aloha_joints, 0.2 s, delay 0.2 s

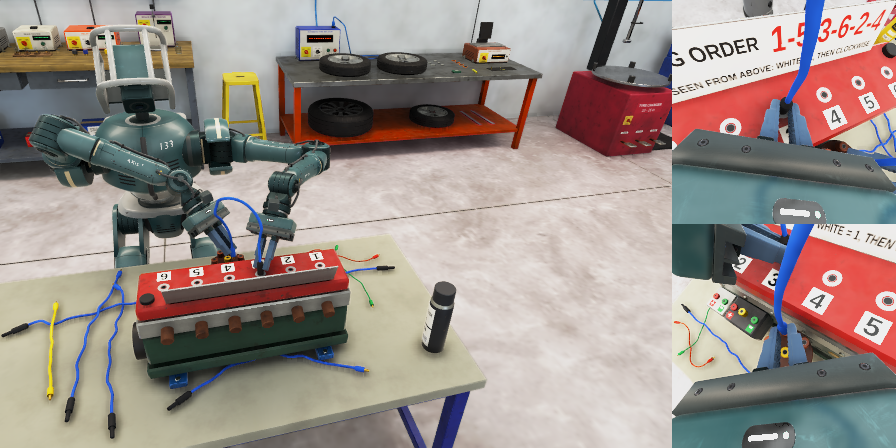R joints 125 -7 -117 89 84 -34 67, 485 198 237, 52 49 -70, 68 -73 -1, 11. L joints 93 64 -83 98 91 -54 4, 585 268 249, 61 -38 -69, -53 -85 0, 13. Torso joints 231. Base. Camera 1485 161 954, -80 26 -54, 28 96 5
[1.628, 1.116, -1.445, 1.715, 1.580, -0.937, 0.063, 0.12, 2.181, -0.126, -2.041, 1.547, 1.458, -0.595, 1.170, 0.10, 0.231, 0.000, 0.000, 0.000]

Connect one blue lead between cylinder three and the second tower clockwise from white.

[1.627, 1.117, -1.444, 1.717, 1.583, -0.938, 0.063, 0.00, 2.170, -0.143, -2.056, 1.542, 1.416, -0.588, 1.205, 0.00, 0.231, 0.000, 0.000, 0.000]
